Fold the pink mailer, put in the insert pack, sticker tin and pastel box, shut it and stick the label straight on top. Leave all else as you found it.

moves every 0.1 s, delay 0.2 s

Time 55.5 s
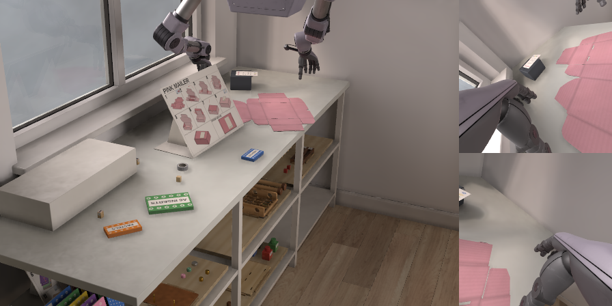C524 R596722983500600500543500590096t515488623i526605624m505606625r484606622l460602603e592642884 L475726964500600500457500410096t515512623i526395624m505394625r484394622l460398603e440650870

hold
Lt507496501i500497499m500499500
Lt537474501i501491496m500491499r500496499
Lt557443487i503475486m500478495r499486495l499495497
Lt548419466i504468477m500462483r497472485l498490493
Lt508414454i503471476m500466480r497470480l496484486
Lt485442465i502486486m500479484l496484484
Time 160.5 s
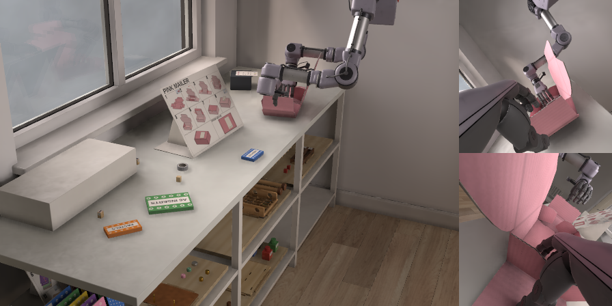C524 R581754981502600498475499403091t516493624i525599626m505599624r484600621l462596606e656692978 L556726900513585552479553418052t515487625i523420625m505419625r486420622l465419609e619682842

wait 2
Lt500501500i500498500
Lt500506501i501492502m500496501r500506498l500502500
Lt500515500i501487501m500487501r502523488l504517498
Lt500521499i502481499m500480501r503538465l507537484
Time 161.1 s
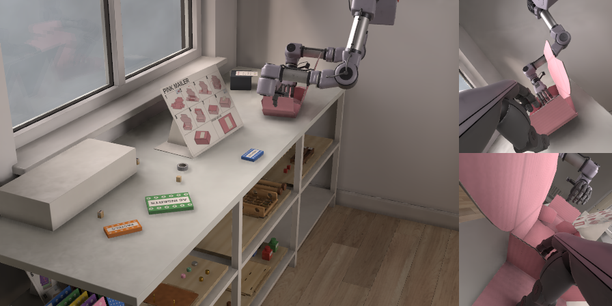C524 R581754981502600498475499403091t516493624i525599626m505600624r484600621l462596606e656692977 L556726900513585551479553418054t515487625i524419626m505419625r486420622l465419609e619682843

L500500499t500518497i502483497m500480499r502531452l507539462
Lt500511498i501490498r500513461l504522456
Li500496499m500494499r500500484
Lr500500494l500500490
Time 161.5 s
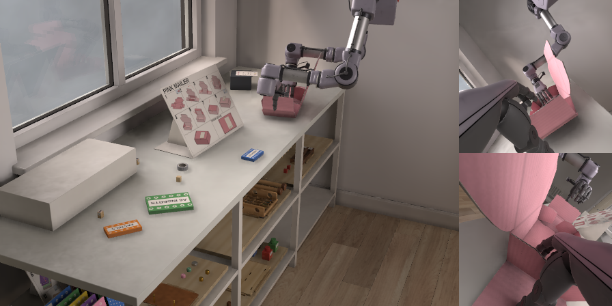C524 R581754981502600498475499403091t516493624i525599626m505600624r484600621l462596606e656692977 L556726900513585552479553418096t515511623i526396625m505396626r489460572l473463572e619682843

Ll500500496
hold
R504508500499500499500t499507502i500495501m500495502r500497500l500499501 L492498506497500501500t501497501i500502501m500503500r500500499
R506504501498500498500t500516503i499490501m500493502 L477494518491499503500t501493502i500506502r500500499
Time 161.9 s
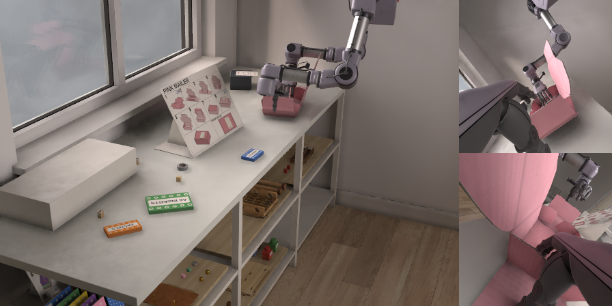C524 R581754981502600498475499403091t516493624i525599626m505600624r484600621l462596606e656692977 L556726900513585551479553418096t514513623i526395624m505394625r489460567l473463560e619682843

R507500501496500497500t500531502i499484501m500488501r500495500l501497501 L465489528487499504500t500499500i500504501m500501500
R507497501495499497500t502546498i499479500m500484500 L462488530485498505500t500498500i500503500m500503500
R506495499494499498500t504544494i499482499m500488499r500495500l501496502 L461489528485498505500t500496500i500503499m500505500
R505492500495500498500t503529489i499485497m500491499 L461489530485498505500i500503500m500505500
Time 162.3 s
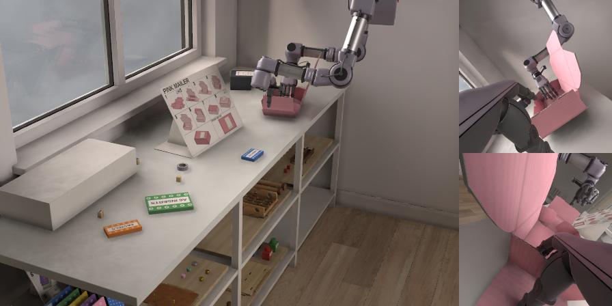C524 R583753981505600495475496403049t515520626i524581627m505587625r485595621l462593607e656693979 L544723909508592538478539410096t515509624i525400626m505397625r489460566l473463560e611685856

R504490501495500498500t501510494i500494498 L467496536486499505500t500495500i500503500m500505500r500500501
R504490501495500498500t499487502i501506500m500502500r500498500 L481510540489499504500t500491501i500505501m500504500r500500499l500500499
R505491501495500498500t498477506i501506501m500496501r501486500l502490501 L496523543493499502500t500483501i499509501m500508500r500500497l500500498
R505491501495500498500t498473506i501508501m500499501r501488500l502489501 L507532544t500501500i500499500m500501500r500500501l500500501
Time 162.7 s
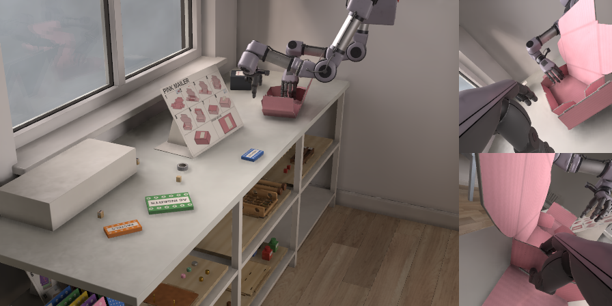C524 R585750981507599489476491403013t517546618i522568624m505579624r485591621l463590609e657693983 L531721920502598522478522405085t515503624i525404626m505403625r489460566l473463559e601684879

R503493501t499484503i500503500m500496501r501489500l502492500 L511535534499500501500i500497499r500500502l500500501
R502496500t499489501i500505500m500502500r500499500l500499500 L511537522
R501499499499500500500t500497500i500502500m500501500r500499500l500499500 L510538510
Rt500497500i500502500m500502500r500502500l500501500 L508536503i500499500
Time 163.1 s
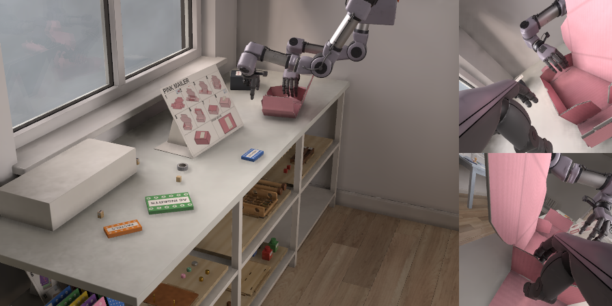C524 R586746982509598484475487404044t515518625i523577625m505577625r486578621l465579610e658693985 L533733935501598518479518404080t515500625i525405626m505405625r489460566l473463560e603685893

R499501500 L505528499
L503515499
hold
L500500500
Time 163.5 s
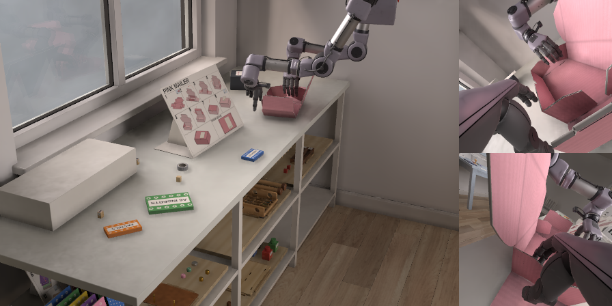C524 R586746981509598483476486404050t515514625i523579625m505579625r486579621l465580610e658693985 L536746937501598518479518404083t515502624i525404625m505405625r489460566l473463560e604685893

Rt500501500r500497500l500498500
Rt501510499i500495500m500497500l501497500
Rt500502500i500499500m500498500r500499500l500500499
Rt500505500i500497500r500499500l500498500
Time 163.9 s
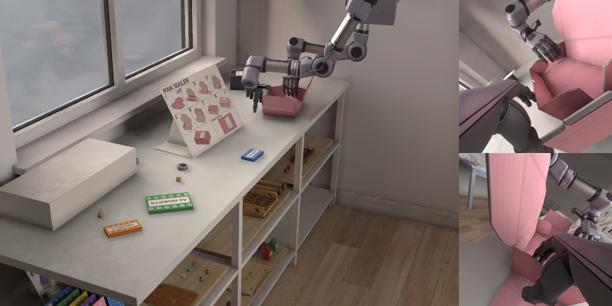C524 R586746981509598483476486404043t515519624i523577625m505578625r487577621l465578610e658693985 L536746937501598518479518404083t515502624i525404625m505405625r489460566l473463559e604685893

Rt501514497i499492499m500495499r500496500l501496500
Rt500502500i500497500m500497500r500497500l501497500
Rt500505499i500497499m500497499r500497500l501497500
Rt499493501i500502500m500499500r500499500
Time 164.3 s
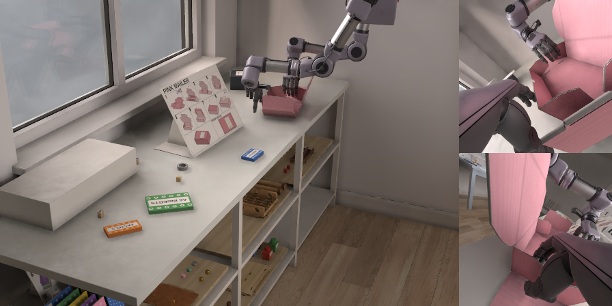C524 R586746981509598483476486404031t516527623i523571625m505574625r487574622l466575609e658693985 L536746937501598518479518404083t515502624i525404625m505405625r489460566l473463559e604685893

Rt499498500i500498500m500497500r500497500l501497500
Rt500500501i500500501m500500501r500497500l501497500
Rt501514497i500494499m500498499
Rt500500501i500499500m500498500
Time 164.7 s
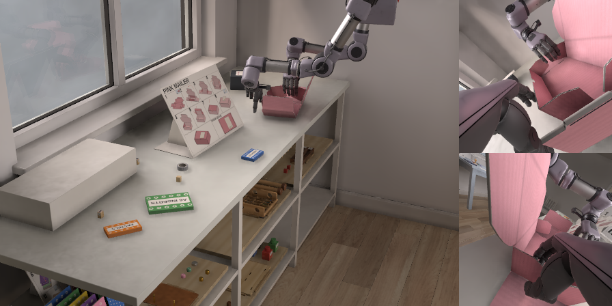C524 R586746981509598483476486404033t515524624i523571625m505572625r487571621l467572609e658693985 L536746937501598518479518404083t515502624i525404625m505405625r489460566l473463560e604685893

Rt500499500i500497500m500496500r500496500l501497500
Rm500496501
Rt500503500i500499500m500501500
Rt501514497i500495499m500499499
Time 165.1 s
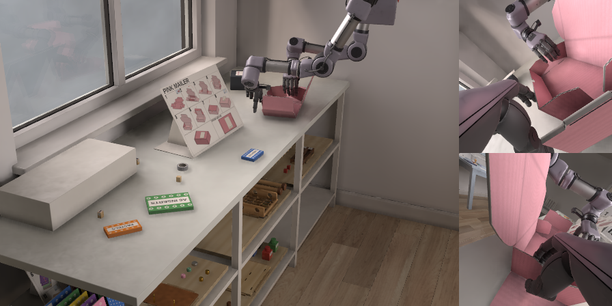C524 R586746981509598483476486404027t515527624i522568625m505569625r487568621l467569609e658693985 L536746937501598518479518404083t515502624i525404625m505405625r489460566l473463560e604685893

Rt500499500i500501500m500499500
Rt500505499i500496500m500496500
Rt499495502i500501501m500500501r500499500l500498500
Rt500498501i500498500m500498500r500497500l501497500
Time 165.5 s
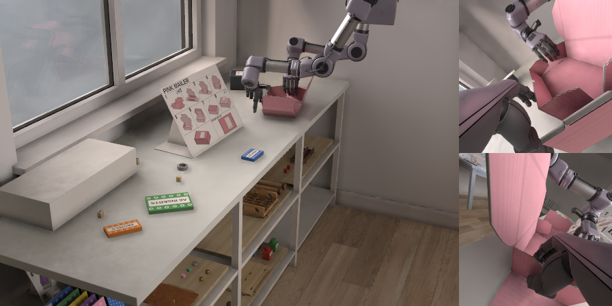C524 R586746981509598483476486404020t515532623i522566625m505567625r487567621l467568609e658693985 L536746937501598518479518404083t515502624i525404625m505405625r489460566l473463559e604685893

R500500499t500502500i500497500
Rt502516495i499491497m500494498
Rt500501500i500498500m500498500r500498500l501497500
Rt499497502i500500501m500496501r500497500l501496500
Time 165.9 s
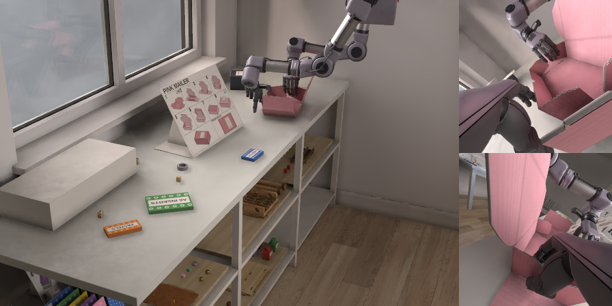C524 R586746981509598483475486404012t516536623i522561624m505564625r488564621l468566609e658693985 L536746937501598518479518404083t515502624i525404625m505405625r489460566l473463559e604685893

Rt500503499i500498500m500499500
Rt502522491i499488496m500494498l500499500
Rt500498501i500500501m500499500l500498500
Ri500504501m500499501r500496500l501497500
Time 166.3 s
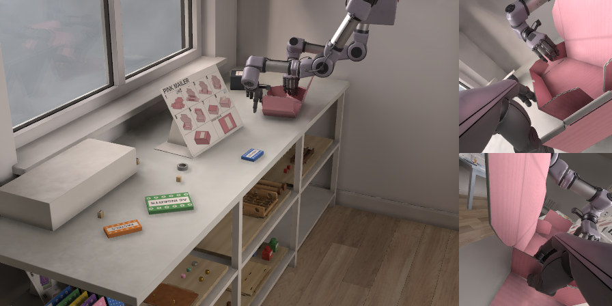C524 R586746981509598483476486404001t516543621i521557624m505560624r488561621l469562609e658693985 L536746937501598518479518404083t515502624i525404625m505405625r489460566l473463559e604685893

Rt501505498i500494498m500499499r500495500l501496500
Rt503528487i499484494m500492497r500498500l500499500
Rt504532483i499483493m500491496
Rt504524488m500494498r500497500l501497500
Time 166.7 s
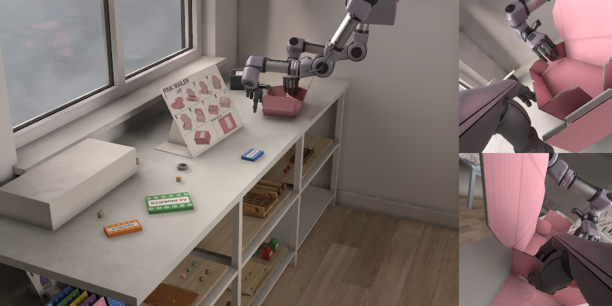C524 R586746981509598483475486404000t515544621i521556624m505557624r488558622l470559609e658693985 L536746937501598518479518404083t515502624i525404625m505405625r489460566l473463559e604685893

Rt505527484i498481491m500492496r500494498
Rt505528483i498480490m500491496r501493497
Rt505530482i498479490m500490496l500498500
hold
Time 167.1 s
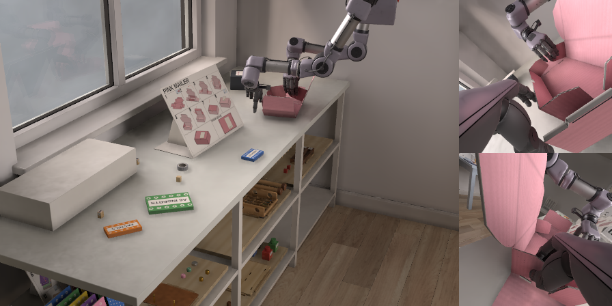C524 R586746981509598483476486404000t515545621i521556624m505557624r488556621l470556609e658693985 L536746937501598518479518404083t515502624i525404625m505405625r489460566l473463559e604685893

hold
Rt506530482r500496498
R498502500499500496500 L502500499
R494505500497499489500 L506499498
R491507500496498485500 L509498497
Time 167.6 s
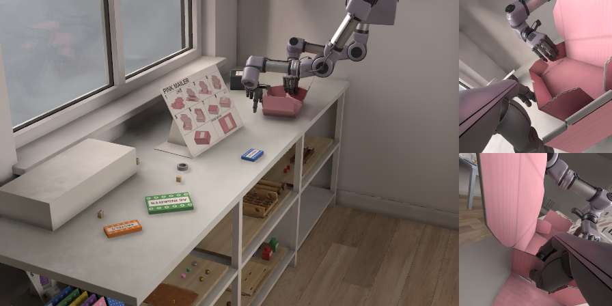C524 R586746981511598483475486404000t515545621i521556624m505556624r488556621l470554610e657693985 L536746937501598518479518404083t515502624i525404625m505405625r489460566l473463560e604685893

R492508500496497484500 L510498497
R494509500497498486500 L511499498
R495509501497498488500 L511499498
R496508501497498488500 L509499498
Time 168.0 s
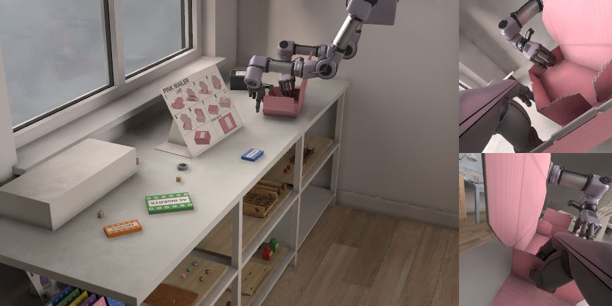C524 R584749981532592478476486404000t515545621i521556624m505557624r488556621l470554610e644690989 L540745935500598518479517404083t515502624i525404625m505405625r489460566l473463559e609687892

R497506501497498487500
R498504500498499490500i498478490m500490495r500498499 L493493497
R499504500499500495500 L478480492
L470469484
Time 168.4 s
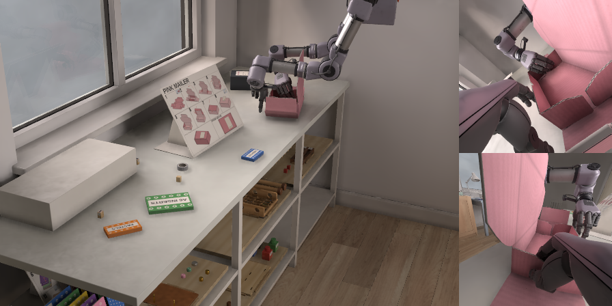C524 R583750981547585475476485404000t516545621i521556624m505556624r488555620l470554610e633687992 L542744935501598518479518404083t515502624i525404625m505405625r489460566l473463560e611688892

L472464476
L481465469
L487465465
L490466462
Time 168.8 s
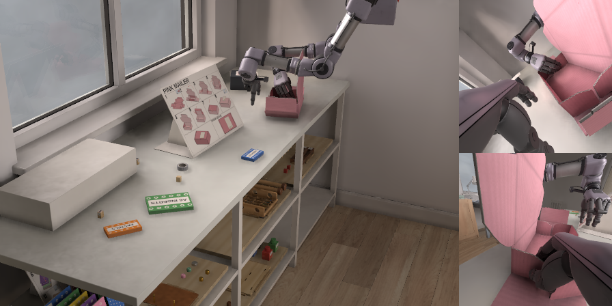C524 R583750981547585475476485404000t516545621i521556625m505556624r488555620l470554610e633687992 L531731926500598518479518404083t515502624i525404625m505404625r489460566l473463559e602685885

Rt505529483i498478489m500490495r500499500 L491466462
L494473470
L497486485
hold
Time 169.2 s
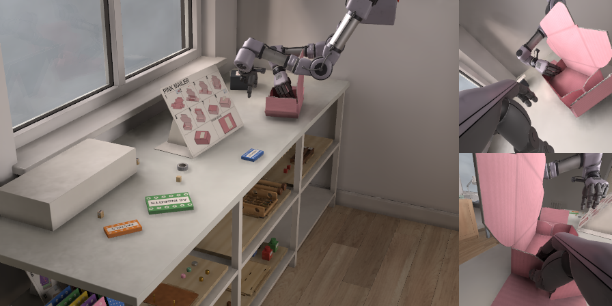C524 R583750981547585475476485404000t516544622i521556625m505556624r488556620l470554610e633687992 L528718911500598518479517404083t515502624i525404625m505404625r489460566l473463559e598683871

hold
hold
L511504492503500499500t500497500i500503500m500502500
L523507484506500498500t500492501i500504501m500504500r500500499l500500499
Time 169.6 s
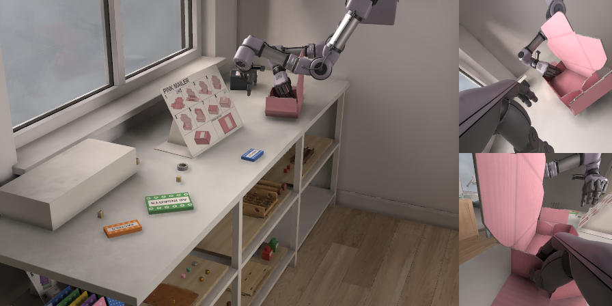C524 R583750981547585475476485404000t516545621i521556625m505556624r488556620l470554610e633687992 L528717911501598518479518404083t515502624i525404625m505404625r489460566l473463559e598682870

L530510478508500497500t500499500i500501500m500501500l500499500
L529510480509500497500t500498500i500503500m500503500
L529510480509500497500t500498499m500505500l500500501
L530510480508500496500i500504500r500500501
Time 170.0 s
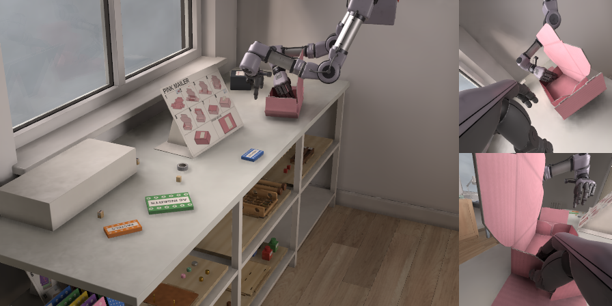C524 R582750981547585475476485404000t516544621i521556625m505556624r488556620l470554610e633686992 L538720904504596528479528406076t515498625i525408626m505407625r489460566l473462559e607684857

L531511481508500496500t500496500i500504500m500505500
L531512484509500497500t499494500i500505500m500505500
L534517487510500497500m500505500
Rt504529483i498477488m500489494r500499500 L536522491511500497500t500495500i500504500m500505500
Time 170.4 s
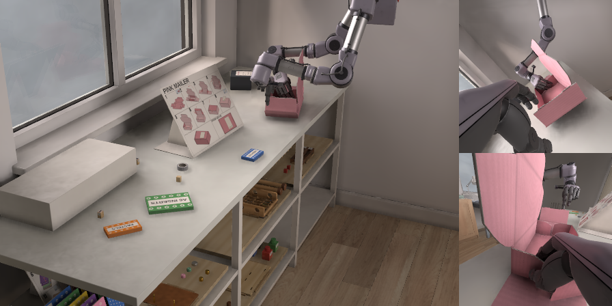C524 R582750981547584475476485404000t516544621i521556625m505556624r488556620l470554610e633686992 L551724897508592539481539410064t515493624i524413626m505414625r489460566l473462560e617682843

L530529497508500498500t500496500i500504500m500504500
L523531503505500499500i500504500
L515516518503500499500t500493500i500503500m500504500r500500499l500500499
L511498531502500499500t501484498i500507499m500508498r500500497l500500497
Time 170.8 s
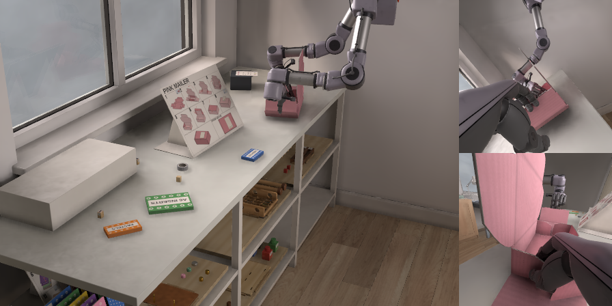C524 R582750981547584475476485404000t516544621i521556625m505556624r488556621l470554610e633686992 L563735896510587549482550415054t515487624i524418626m505419625r489460566l473462560e626682840

L508486539502500500500t500501500i500501500m500499500r500499500l500500499
L508487540502500500500r500500501l500500501
L509495541502500499500m500487503
Rt506533481i499484492m500490496r500494498 L510505542502500499500t500501500i500497500m500488502
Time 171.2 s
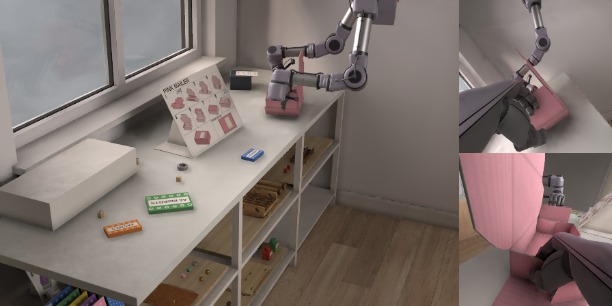C524 R582750981548584475476485404000t514543622i521553624m505558624r488559622l470554610e632686993 L566732909510585552483553417041t515483624i523424625m505430623r489460566l473462559e631687848

L510513538t500501500i501493500m500483503
R500504494500501500500 L509518533499501500500t500499500i501493501
L509522529497501500500i501488502m500475505
Rt515534481i500494497r500498500 L509524529495501501500t500498500m500473505
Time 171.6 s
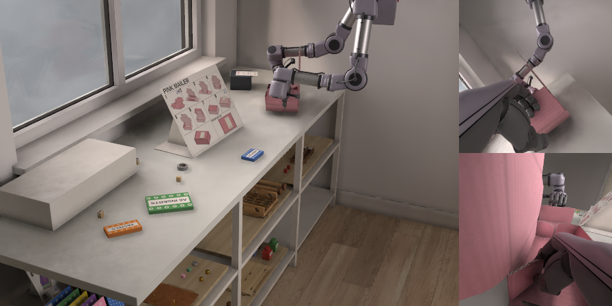C524 R583751984549584477476487404000t504542621i520544620m505558625r489553620l470554610e633686994 L568735921511584554484555418037t515486624i522432623m505436622r489460566l473462560e633691859

Rt514530483i499488493m500487493 L504524514489501503500m500497500
L501522506485501503500t500497500i500499500m500499499
Rt514529484i499487493r500498500 L501517501483500503500t500495500i500501500m500500499
L500509497484500503500t500492499i500506500m500504499r500500498l500500499
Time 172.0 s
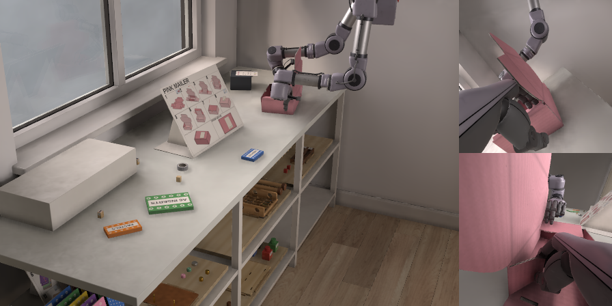C524 R583751981549584476476486404000t505545620i521548621m505559625r489551620l470554610e632686992 L571744930509590542482543412060t515483624i525409625m505408626r489460566l473462560e635693873

L501507493484500503500l500500498
Rm500487494r500498499 L500508492485500503500r500499498l500500498
L501511492488499502500r500499498l500500498
L501515492491499502500
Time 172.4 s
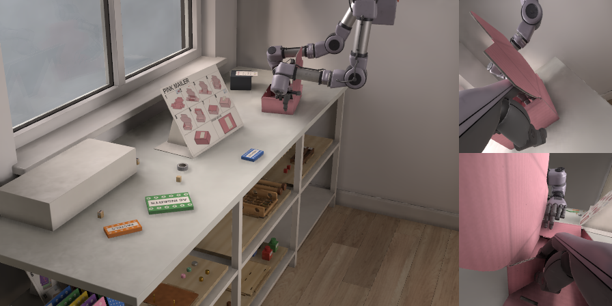C524 R583751982549584476476487404000t505545620i521548621m505559625r489550620l470554610e632686992 L570744930506595529480530407057t515476623i525404624m505403624r489460564l473462558e637693881

L501518492492500501500r500500499
L501519491491500501500
L501519490
Ri499486492 L502518489491499501500
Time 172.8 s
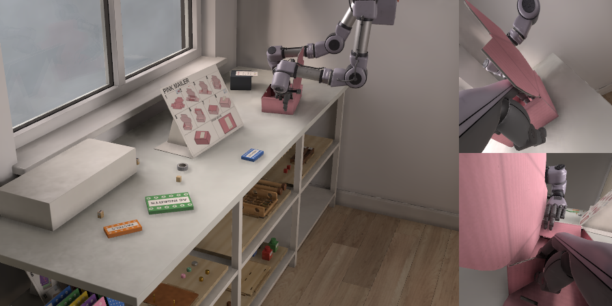C524 R583751982549584476476487404000t505545620i521548622m505559625r489548619l470554610e632686992 L570745930505596526479526406061t515476623i525401623m505400623r489459563l473462557e638693883

L502518489
L502517489
hold
Rt513528485 L501517488490499501500
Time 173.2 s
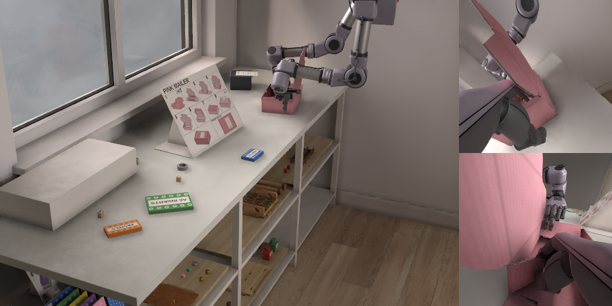C524 R583751982549584476475487404000t505545620i521548621m505559625r489548619l470554610e632686992 L570745929504597526479526406063t515476623i526399623m505398623r489459563l473462557e638693883

hold
L501516488
hold
L502515488
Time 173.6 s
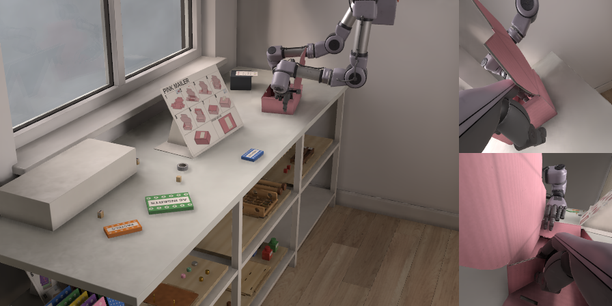C524 R583751982549584476475487404000t505545620i521548621m505559625r489548619l470554610e632686992 L570745929504597525479525405064t515476623i526397622m505396623r489459563l473462557e638693883

Ri499485491 L502513488492499500500
L501511488493499500500
L501508488494500500500
L501506489495500500500
Rt513526486i499481489m500489495
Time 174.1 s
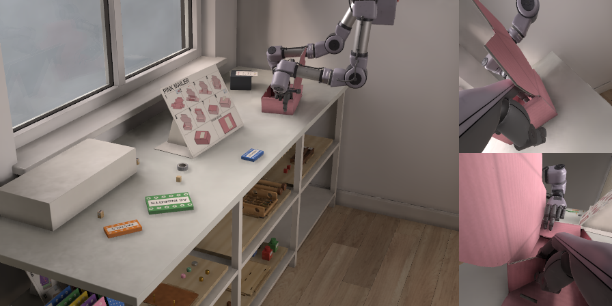C524 R582751981549584475475486404000t505546620i521550622m505559625r489548619l470554610e632686992 L570745928504597524480524405060t515476623i525401624m505400624r489459563l473462557e638694882

hold
hold
hold
hold
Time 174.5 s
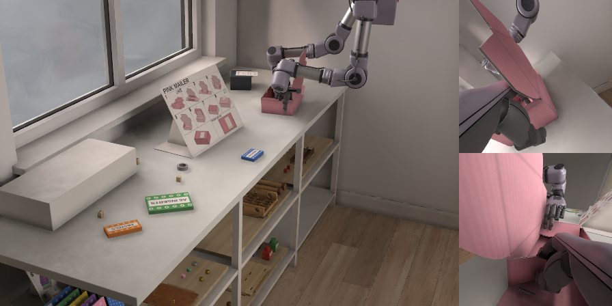C524 R582751981549584475475486404000t505546620i521551622m505559625r489548619l470554610e632686992 L570745928505597523480524405058t515476623i525403624m505402624r489459563l473462557e638694882

Rt512526487i498480488
L501509493
L501512494
L502514494
L502517494
Ri498479487 L502518493
